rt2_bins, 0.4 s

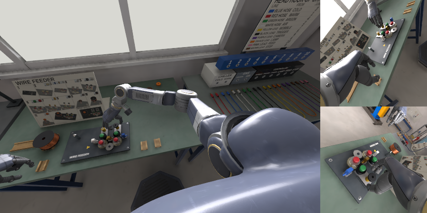R 497 73 64, 0 1 -100, -13 99 1, 46, tips 15 16 124, 24 76 125, 6 77 125, -10 40 66, -21 39 60. L 400 439 131, 1 -1 -100, -62 78 -2, 17, tips 15 -24 125, 16 -69 126, 7 -43 74, -10 -41 66, -22 -39 59. Base. Head -26 52. Camera 101 -31 636, 56 -27 -78, -44 -90 0

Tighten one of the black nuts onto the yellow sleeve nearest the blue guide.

0 128 127 127 128 128 128 142 128 131 128 128 125 128 128 125 128 128 128 128 128 128 128 128 128 128 128 128 128 212 128 128 128 128 128 128 128 128 128 128 128 128 128 128 128 128 128 128 128 128
